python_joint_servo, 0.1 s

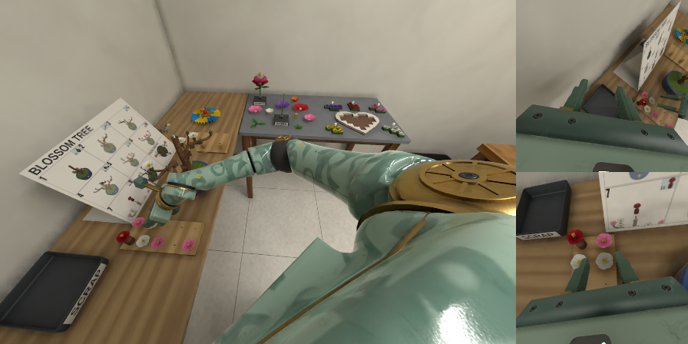R joints 71 19 -89 83 -141 41 10, 569 46 78, 42 57 -71, 81 -59 0, 46. L joints 62 77 -39 107 -123 70 -6, 570 406 338, 71 -19 -67, -26 -97 0, 50. Torso joints 298. Base. Head -40 48. Camera 142 -51 591, 51 -43 -75, -64 -77 0
right.servo_j([1.235, 0.339, -1.554, 1.447, -2.455, 0.711, 0.174])
right.gripper.move(0.046)
left.servo_j([1.077, 1.341, -0.683, 1.871, -2.139, 1.219, -0.112])
left.gripper.move(0.050)
torso.move(0.298)
base.move(0.000, 0.000, 0.000)
head.move(-0.699, 0.842)

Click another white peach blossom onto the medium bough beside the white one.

right.servo_j([1.198, 0.287, -1.558, 1.343, -2.431, 0.652, 0.141])
left.servo_j([1.078, 1.342, -0.683, 1.872, -2.139, 1.219, -0.112])
base.move(0.000, 0.000, -0.001)
